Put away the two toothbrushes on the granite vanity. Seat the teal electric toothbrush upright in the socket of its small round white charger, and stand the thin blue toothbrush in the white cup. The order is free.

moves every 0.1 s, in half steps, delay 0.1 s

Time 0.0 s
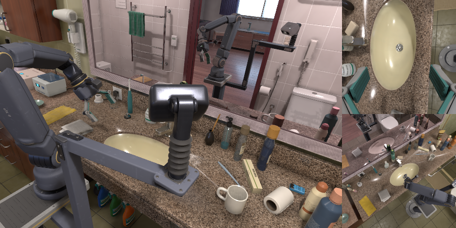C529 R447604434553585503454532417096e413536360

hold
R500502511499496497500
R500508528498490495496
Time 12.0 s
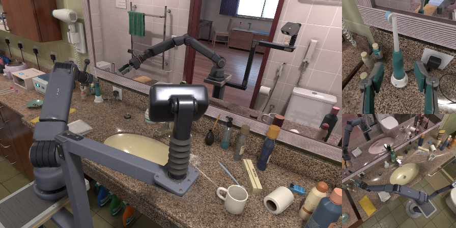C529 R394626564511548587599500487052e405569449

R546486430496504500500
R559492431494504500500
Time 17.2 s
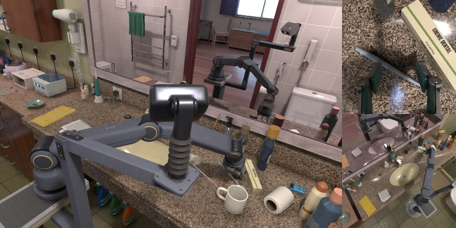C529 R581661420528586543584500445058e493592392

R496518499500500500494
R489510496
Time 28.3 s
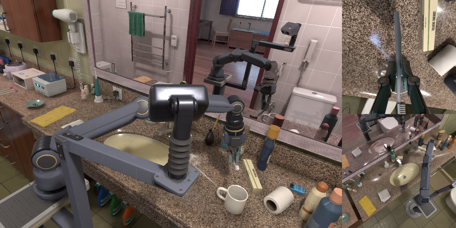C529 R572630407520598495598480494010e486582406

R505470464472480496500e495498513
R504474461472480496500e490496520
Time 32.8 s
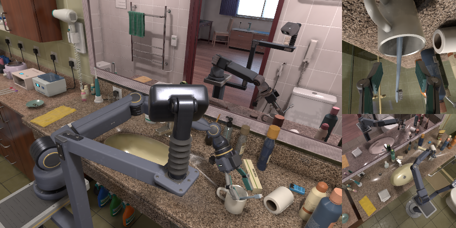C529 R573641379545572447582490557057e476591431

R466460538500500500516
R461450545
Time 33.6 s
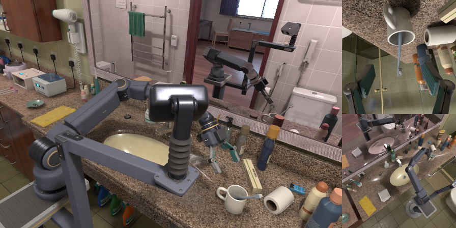C529 R561627392546571447582490557080e463582441

hold
hold
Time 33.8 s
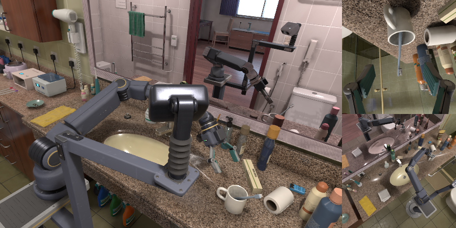C529 R561627393546571447582490557080e463583441

hold
hold
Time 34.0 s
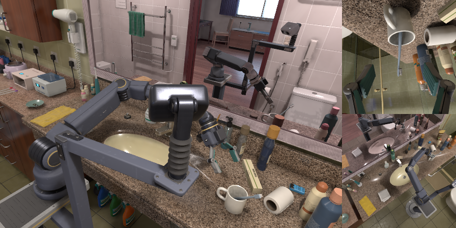C529 R561627392546571447582490557080e463583441

hold
hold
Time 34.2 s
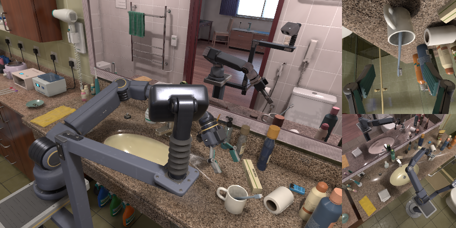C529 R561627392546571447582490557080e463583441

hold
hold
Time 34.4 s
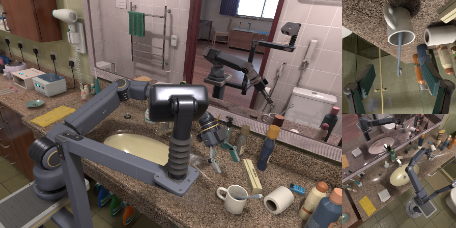C529 R561627392546571447582490557080e463583441

done
